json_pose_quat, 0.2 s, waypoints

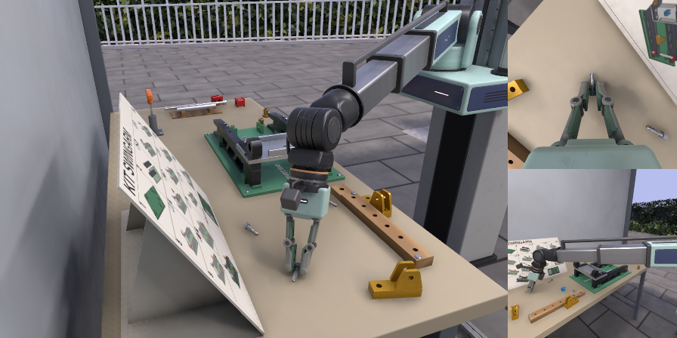R 785 526 820, 24 29 -93, 77 -64 0, 12. Base. Camera 1010 989 1237, -28 -86 -43, -95 32 -3
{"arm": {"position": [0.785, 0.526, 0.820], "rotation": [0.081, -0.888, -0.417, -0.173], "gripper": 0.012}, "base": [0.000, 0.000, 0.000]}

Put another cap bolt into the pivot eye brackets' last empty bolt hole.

{"arm": {"position": [0.753, 0.515, 0.846], "gripper": 0.000}}
